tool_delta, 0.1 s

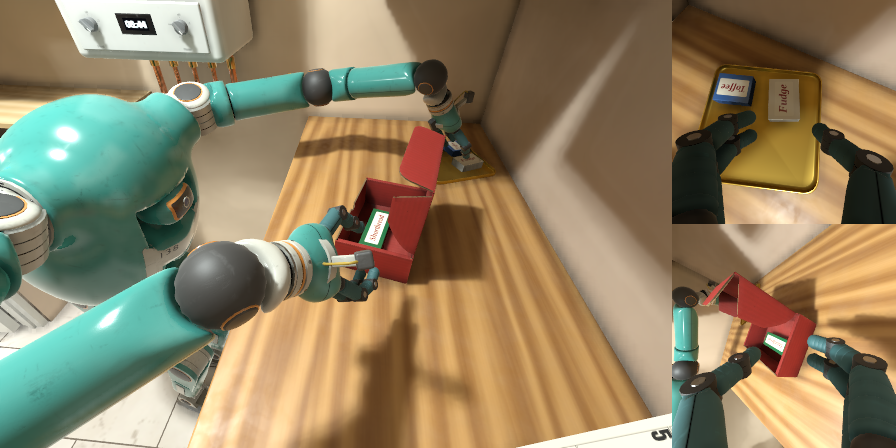R 40 334 317, 57 51 65, 17 70 -70, 51, tips 0 -35 145, 12 34 146, -12 33 146. L 334 415 787, 53 82 21, 33 3 -94, 61, tips 0 40 145, 12 -39 147, -12 -38 146. Base. Camera 492, 1 66 75, 100 -1 0

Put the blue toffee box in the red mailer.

R500500500500500500501t500500500i500500500m500500500 L522501523503506494504t500502500i500498500m500498500 B500500500
